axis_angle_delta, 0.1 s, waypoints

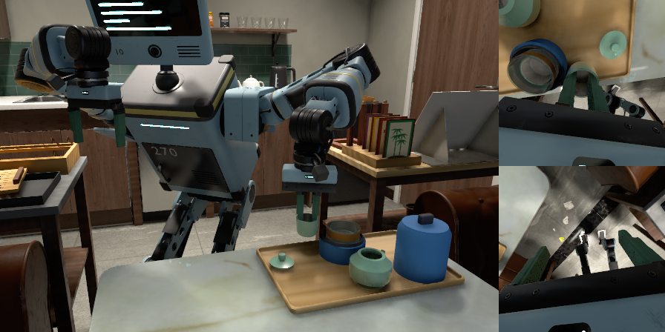R 494 30 253, 0 0 -100, 0 -100 0, 110. L 404 496 91, 1 1 -100, 22 -97 0, 18. Base. Camera 1155 651 429, -90 -35 -27, -36 93 0

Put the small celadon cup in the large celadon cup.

right position: 0.0 0.0 0.0
left position: -1.5 2.7 3.3; rotation: -0.64 0.38 -0.67 0.7; gripper: 2.1
base: -0.1 0.0 0.0
